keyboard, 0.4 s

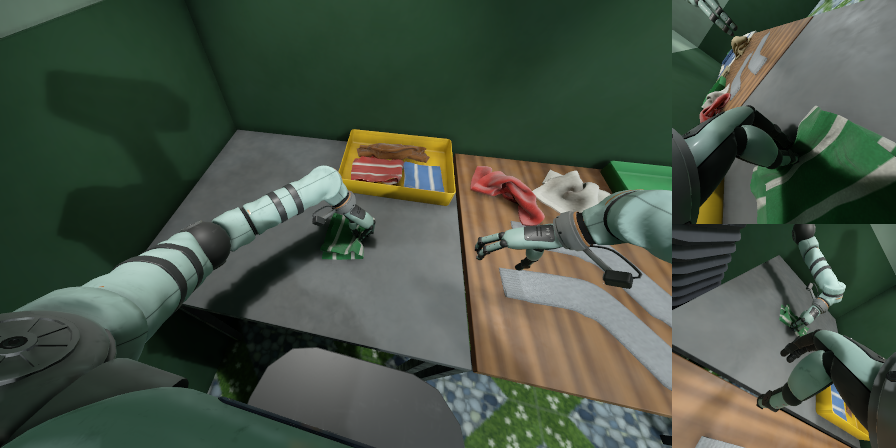R 326 460 232, 1 100 0, -92 1 39, 61, tips 13 3 105, 18 77 106, 4 77 105. L 55 587 377, 0 100 -1, -97 0 25, 1, tips 11 -29 106, 18 -41 105, 3 -43 107. Base. Head 14 49. Camera 1382, -2 81 58, 100 3 0

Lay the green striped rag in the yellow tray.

L> a1 r1 x1 thumb 2 -22 -9 index -2 11 -6 middle 1 3 -4
